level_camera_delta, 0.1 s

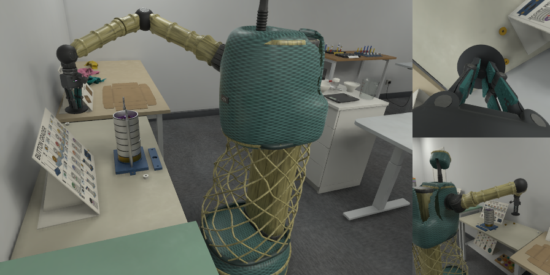R -609 485 1283, -1 100 0, -55 -1 -84, 16. Base. Camera 698, 2 45 89, 100 -4 0

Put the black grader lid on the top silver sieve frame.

R537468478500487499484 B500500500
